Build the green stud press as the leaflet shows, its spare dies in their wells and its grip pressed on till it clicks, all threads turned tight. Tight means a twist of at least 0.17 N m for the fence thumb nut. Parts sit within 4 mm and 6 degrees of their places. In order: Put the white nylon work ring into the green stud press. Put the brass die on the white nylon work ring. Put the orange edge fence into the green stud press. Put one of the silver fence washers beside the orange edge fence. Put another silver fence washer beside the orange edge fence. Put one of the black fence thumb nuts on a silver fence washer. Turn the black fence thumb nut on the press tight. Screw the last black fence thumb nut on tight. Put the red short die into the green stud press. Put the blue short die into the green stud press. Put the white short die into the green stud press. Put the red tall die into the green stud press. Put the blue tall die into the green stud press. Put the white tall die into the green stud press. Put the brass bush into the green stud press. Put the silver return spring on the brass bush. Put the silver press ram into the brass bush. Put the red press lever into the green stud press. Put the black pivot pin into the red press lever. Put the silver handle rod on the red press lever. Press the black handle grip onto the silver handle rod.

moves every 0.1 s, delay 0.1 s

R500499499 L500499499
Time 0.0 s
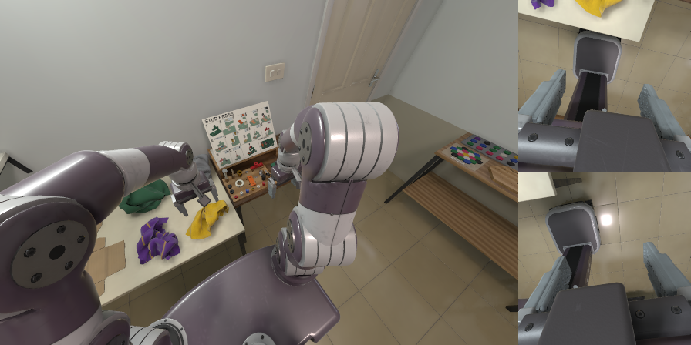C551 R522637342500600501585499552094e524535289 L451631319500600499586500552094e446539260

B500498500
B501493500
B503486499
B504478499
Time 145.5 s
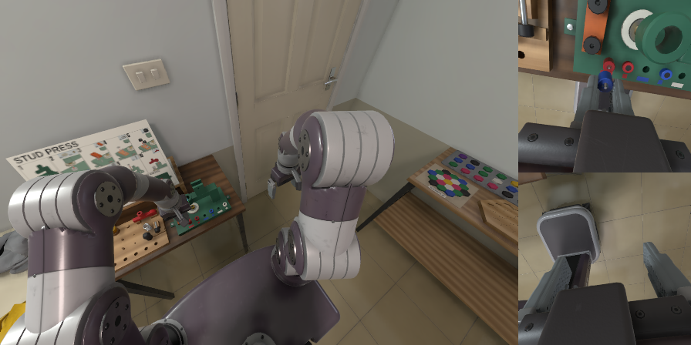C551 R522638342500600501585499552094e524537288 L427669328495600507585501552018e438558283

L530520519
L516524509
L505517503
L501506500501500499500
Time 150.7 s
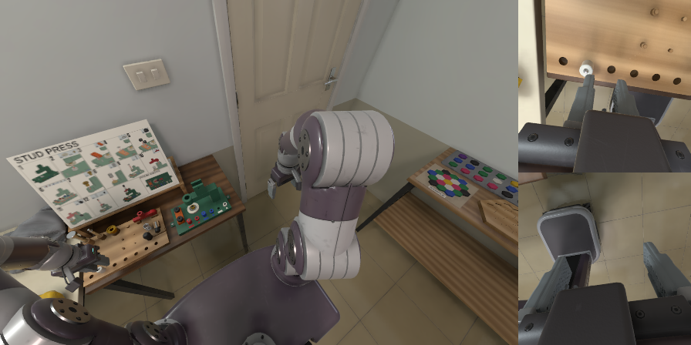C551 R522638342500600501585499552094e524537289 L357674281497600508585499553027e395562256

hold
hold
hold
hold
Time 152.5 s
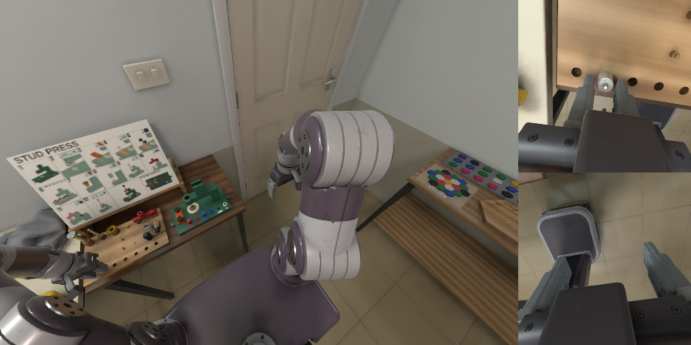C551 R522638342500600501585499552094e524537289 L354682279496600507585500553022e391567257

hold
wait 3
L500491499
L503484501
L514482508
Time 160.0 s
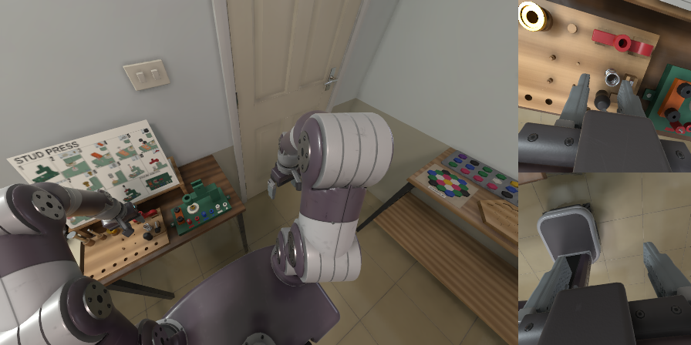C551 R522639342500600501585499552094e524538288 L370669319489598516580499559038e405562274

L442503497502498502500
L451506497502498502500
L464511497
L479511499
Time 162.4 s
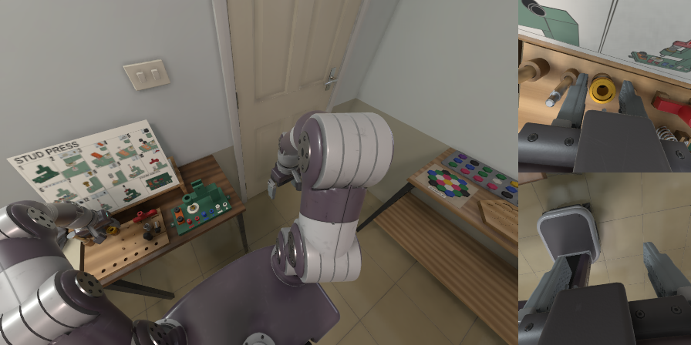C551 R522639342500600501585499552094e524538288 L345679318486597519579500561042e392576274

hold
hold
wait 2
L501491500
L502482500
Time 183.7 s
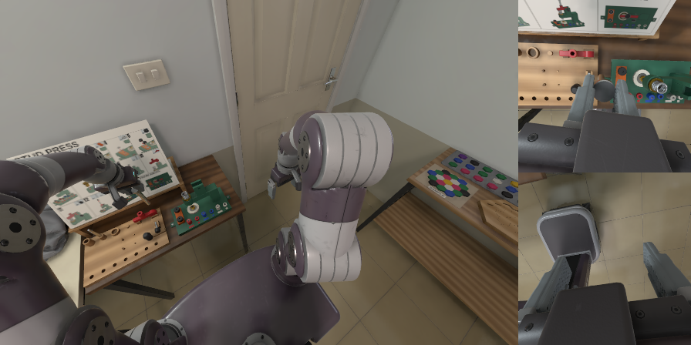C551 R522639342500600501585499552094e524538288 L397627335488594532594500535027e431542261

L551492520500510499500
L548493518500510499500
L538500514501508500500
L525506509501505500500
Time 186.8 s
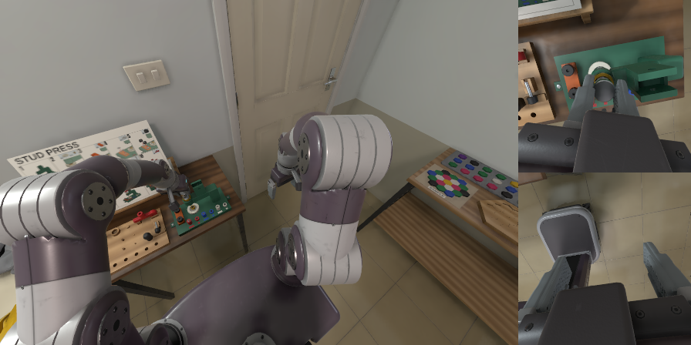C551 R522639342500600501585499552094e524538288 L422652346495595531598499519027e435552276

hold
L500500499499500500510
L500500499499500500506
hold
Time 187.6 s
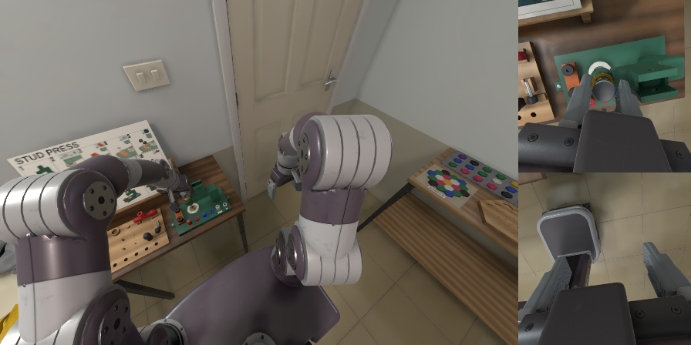C551 R522639342500600501585499552094e524538288 L422650346495595530598499519033e435551276

L489477496500498500500
L476482493499495499500
L462491490498492499500
L452502488497490499497
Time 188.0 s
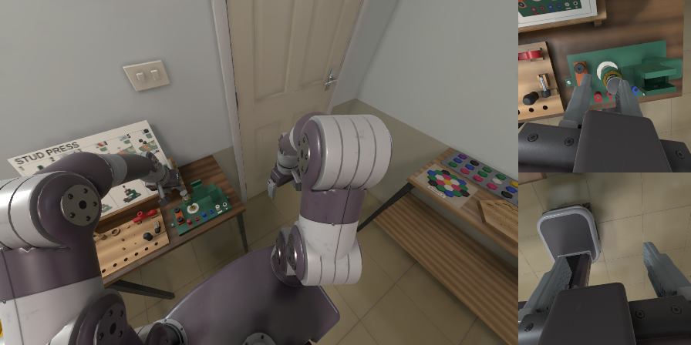C551 R522639342500600501585500552094e524538288 L413643343494596529597498525033e432548272

L449508487497490500500
L450514487498490500500
L453521488498490500500
L456527489498491500500
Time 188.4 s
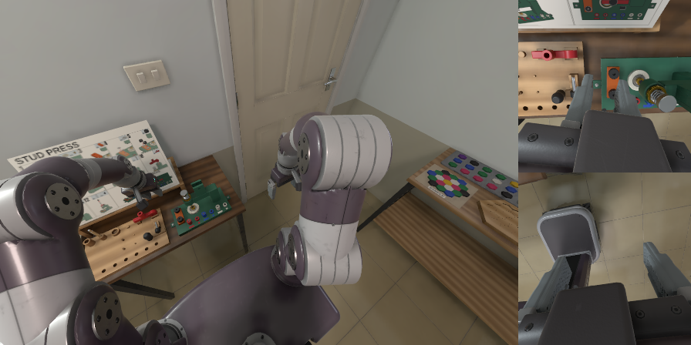C551 R522639342500600501585499552094e524538288 L392649338492597524592498539030e422552274

L459531490498492501500
L462533490498492501500
L464533490498492500500
L471531491499494500500
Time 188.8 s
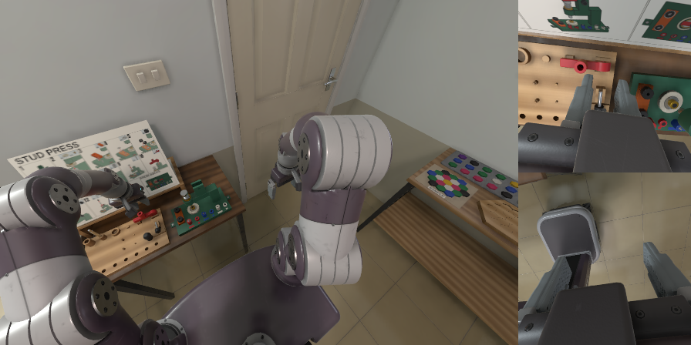C551 R522639342500600501585499552094e524538288 L378661335490597521588499548030e414559278

L481527494499496501500
L490519496
L497509498500499501500
hold
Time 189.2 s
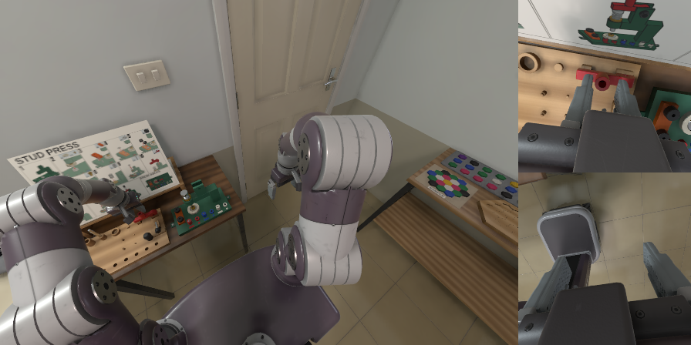C551 R522639342500600501585499552094e524538288 L371671333489598519585500552030e407567281

hold
hold
L500506499
L499512499
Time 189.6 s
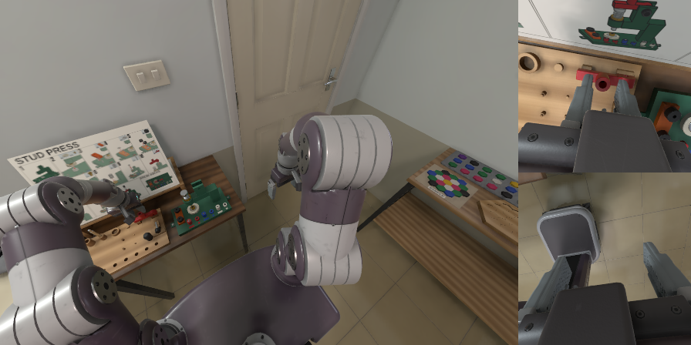C551 R522639342500600501585499552094e524538288 L371672333489598519585500552030e407568281

L499514499
L500511499
L501509499
L501506499
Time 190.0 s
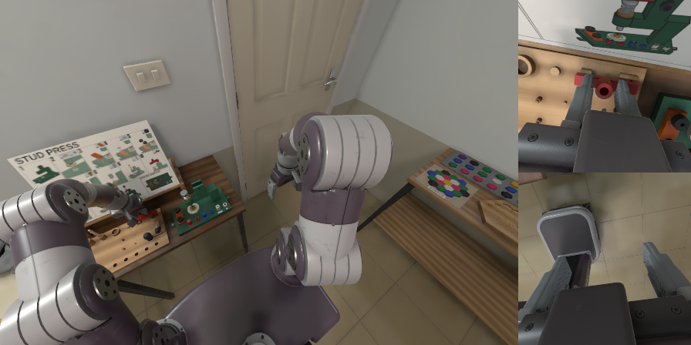C551 R522639342500600501585499552094e524538288 L371677333489598519585500552030e406571283

L501503499
hold
hold
L500499499500500500481
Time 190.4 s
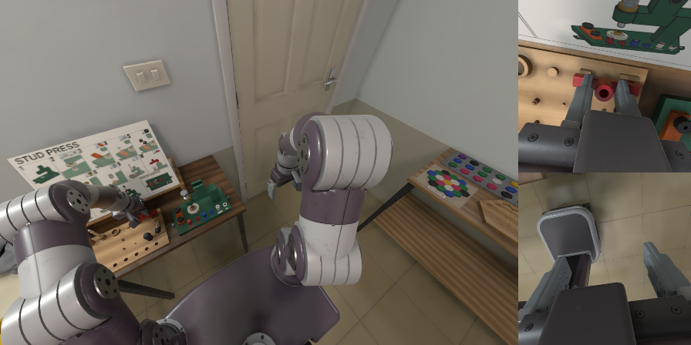C551 R522639342500600501585499552094e524538288 L371678333489598519585500552030e406572283

hold
hold
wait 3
L500491499
L501482500
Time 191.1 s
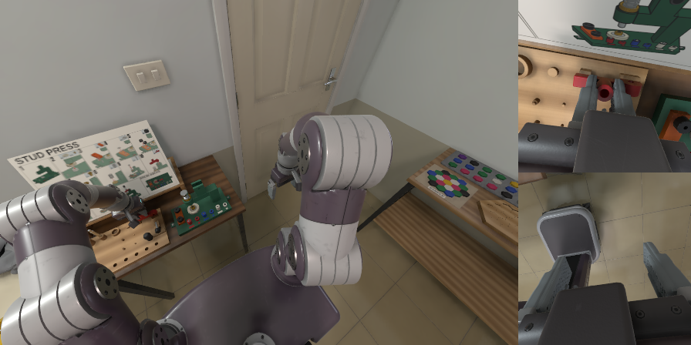C551 R522639342500600501585499552094e524538288 L371677333489598518585500552021e406571283

L504472501
L510467501
L520463504
L530462507
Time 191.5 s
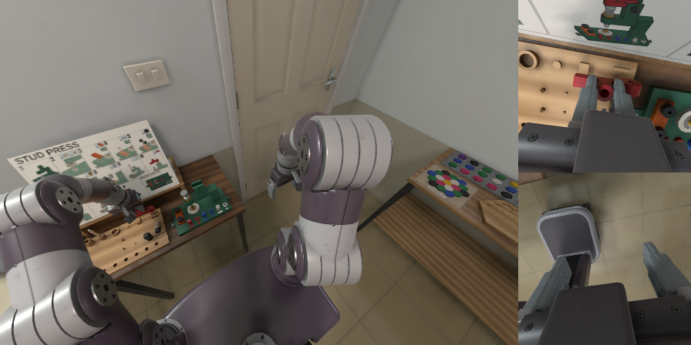C551 R522639342500600501585499552094e524538288 L375665334489598519585500552021e411563279

L535461509
L536461509
L537462509
L538464510
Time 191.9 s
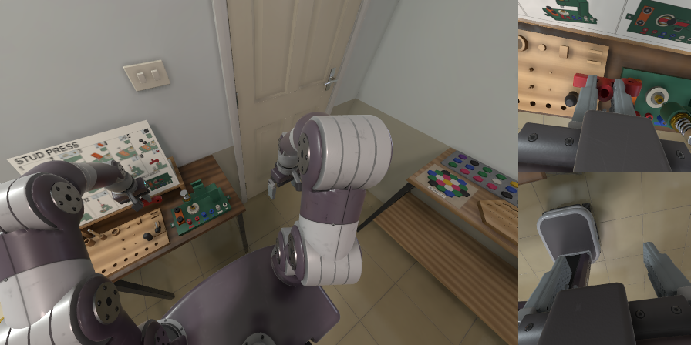C551 R522639342500600501585499552094e524538288 L389649338488598519585500552021e421554276

L541468510
L544471510
L547476511
L548481512
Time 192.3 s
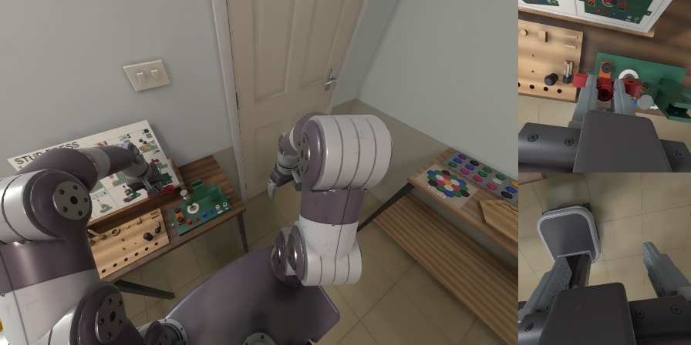C551 R522639342500600501585499552094e524538288 L407638342488598518585501552021e431549273

L548485512
L544487511
L535496508
L523504505
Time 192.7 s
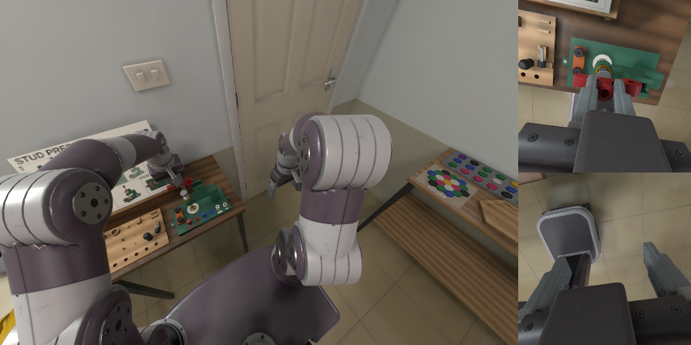C551 R522639342500600501585499552094e524538288 L422633347488598518585501552021e437548274

L511505502
hold
hold
hold
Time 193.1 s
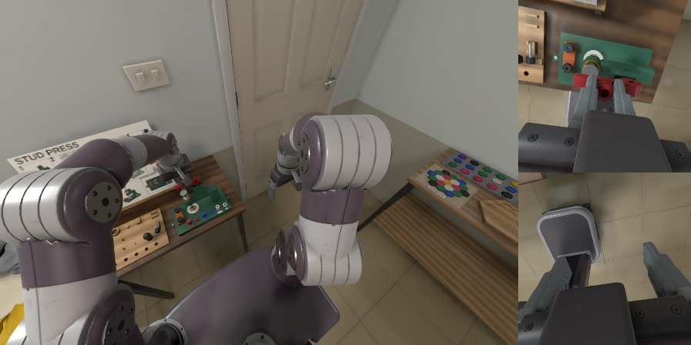C551 R522639342500600501585499552094e524538288 L427635348488598518585500552021e440549275

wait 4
L500499498
L500501498
L500503499
L500504499
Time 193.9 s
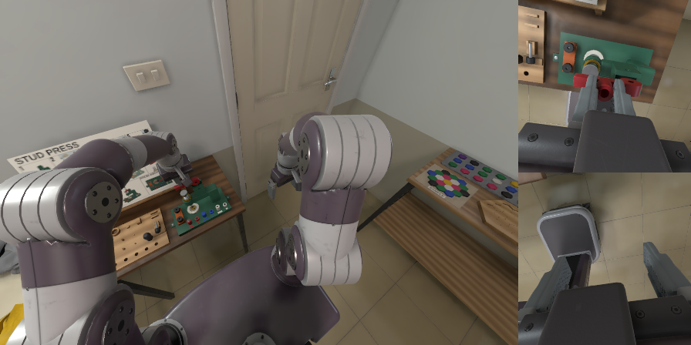C551 R522639342500600501585499552094e524538288 L427636348488598518585500552021e439549275

L500503499
L500503499
L500503499
L500503498
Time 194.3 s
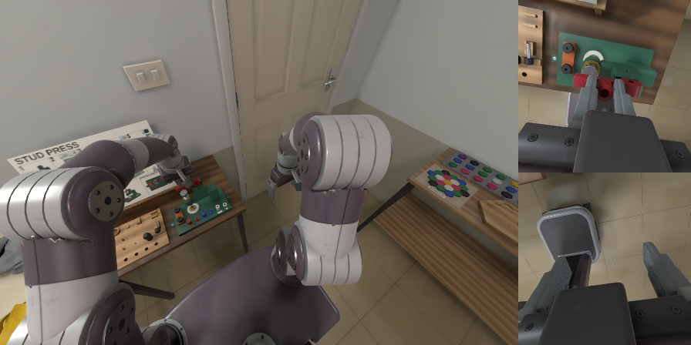C551 R522639342500600501585499552094e524538288 L427638348488598518585500552021e439549276

L500503498
L500503499
L500504499
L500503499
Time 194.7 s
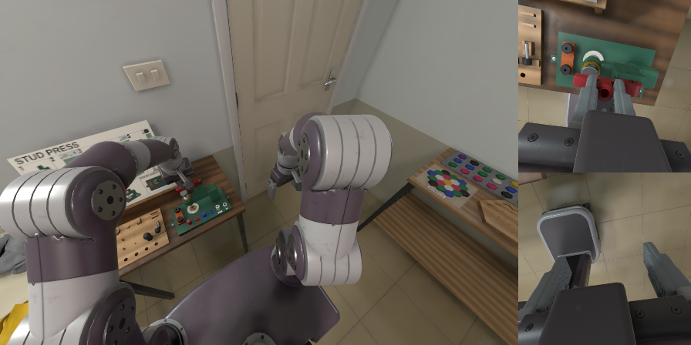C551 R522639342500600501585499552094e524538288 L427640348488598518585500552021e439550277

L500503498
L500503498
L500503498
L500503499
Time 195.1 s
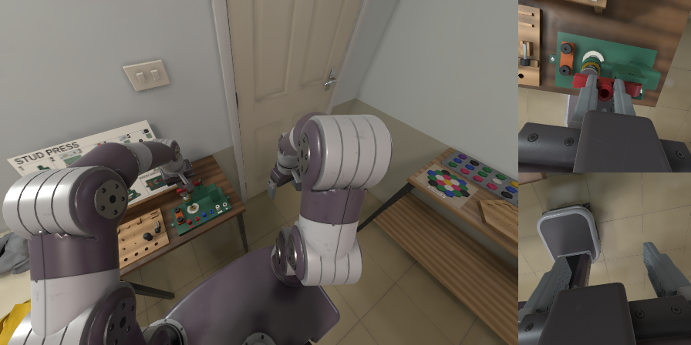C551 R522639342500600501585499552094e524538288 L427642348488598518585500552021e439551278

L500503499
L500504499
hold
L500500498
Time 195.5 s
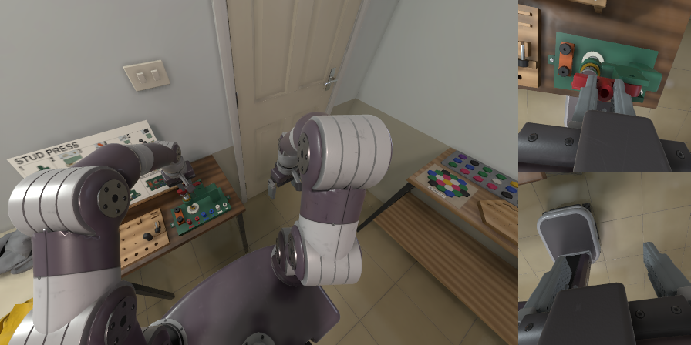C551 R522639342500600501585499552094e524538288 L427644348488598518585500552021e439552278

L500499498
hold
hold
L500499499500500500510
L500499499500500500506
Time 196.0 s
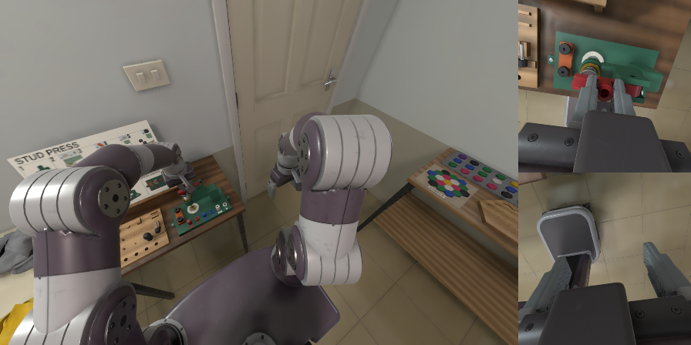C551 R522639342500600501585499552094e524538288 L427644348489598518585500552022e439552278

hold
hold
L500493498
L500482498
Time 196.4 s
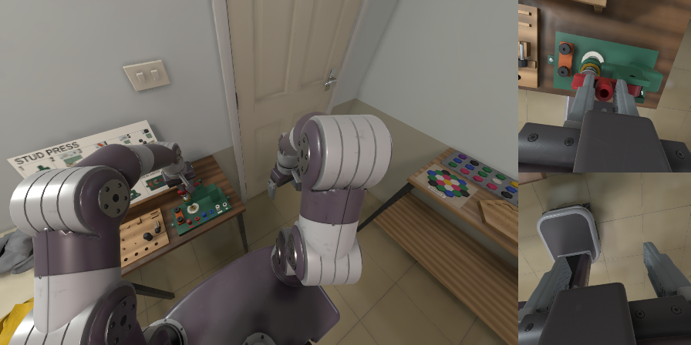C551 R522639342500600501585499552094e524538288 L427644348488598518585500552027e439551278

L496476495
L490479490500500499500
L480491481498500499500
L471505473497500499500
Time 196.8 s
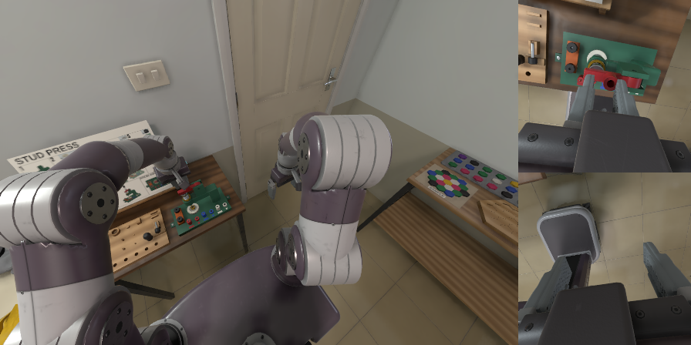C551 R522639342500600501585500552094e524538288 L424636345489598518585500552027e438548274

L465518468497500498500
L465525467497500498500
L467531469497500499500
L471535472497500499500
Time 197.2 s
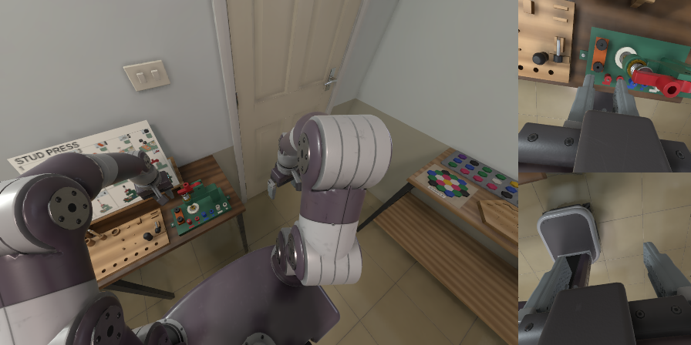C551 R522639342500600501585499552094e524538288 L409646331492599514585499552027e431548270

L474540474497500499500
L475542476
L476542477498500500500
L477541478498500500500
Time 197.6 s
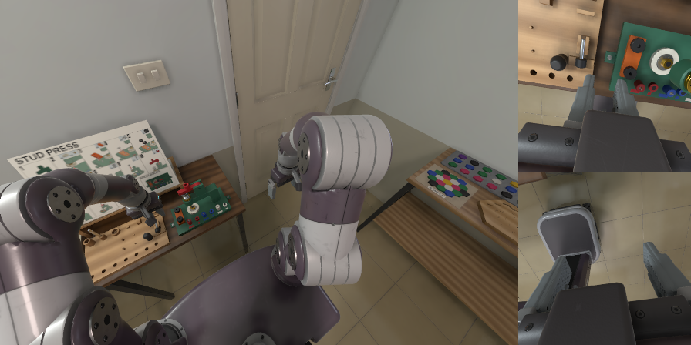C551 R522639342500600501585499552094e524538288 L398663321494599510585500552027e422554274

L482537482498500500500
L488531488499500500500
L494521494
L498509497
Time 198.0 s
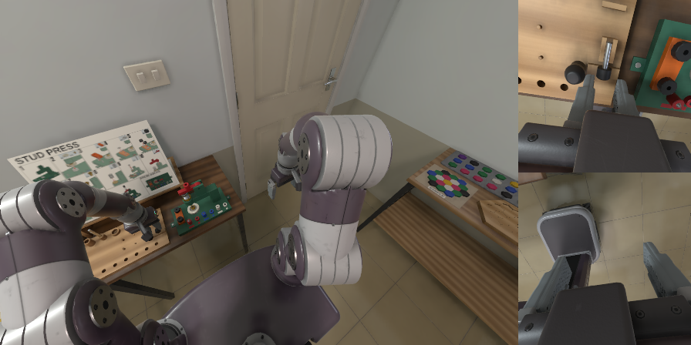C551 R522639342500600501585499552094e524538288 L393677316495600508585500552027e416562278

hold
hold
L500499499500500500500
L500500499
L501505499
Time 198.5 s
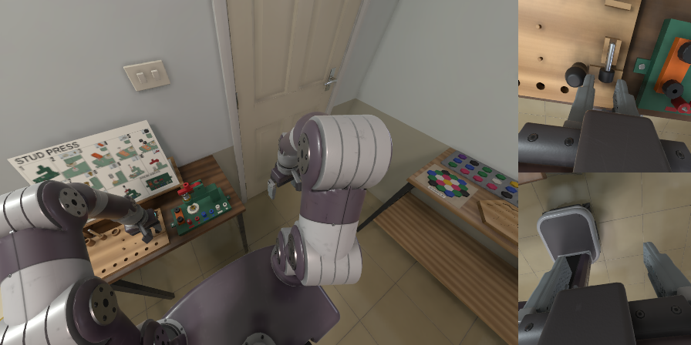C551 R522639342500600501585499552094e524538288 L392677315495600508585500552027e415562278

L502510499
L502512499
L501510499
L501507499
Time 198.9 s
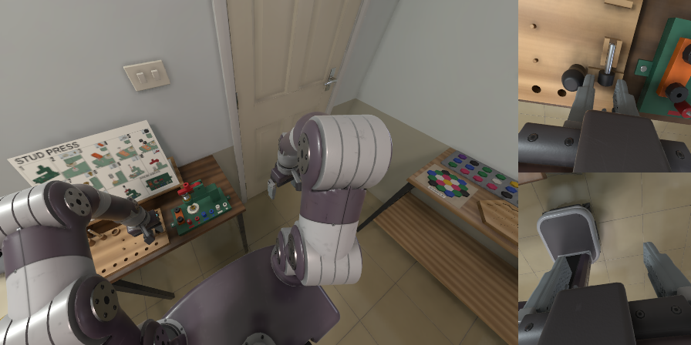C551 R522639342500600501585499552094e524538288 L393681315495600508585500552027e414565280

L500506499
hold
hold
hold
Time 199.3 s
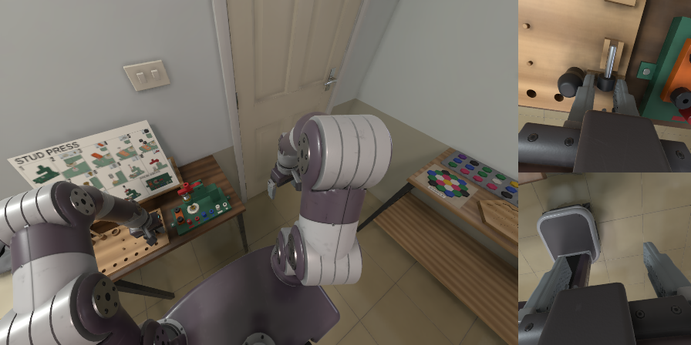C551 R522639342500600501585499552094e524538288 L393684315495600508585500552027e414566280

L501499499500499500484
hold
hold
hold
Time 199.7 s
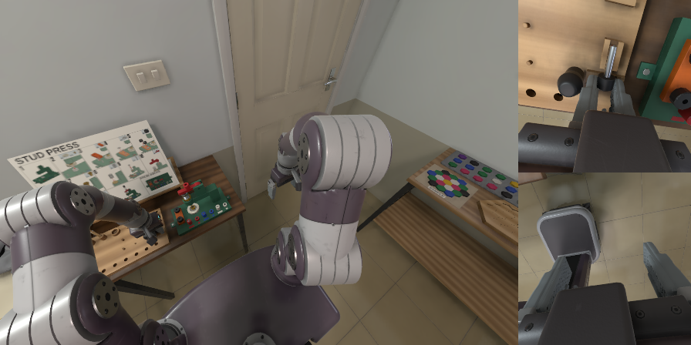C551 R522639342500600501585499552094e524538288 L393684315495600508585500553020e414566280

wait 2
L500493500
L501486499
L508478499
L517473498
L531473498
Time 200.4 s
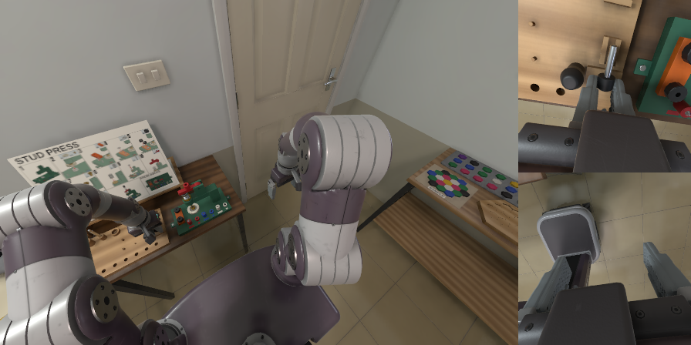C551 R522639342500600501585499552094e524538288 L395677315495599508585500553020e418560277

L544476498
L552478499
L553478500
L551477505
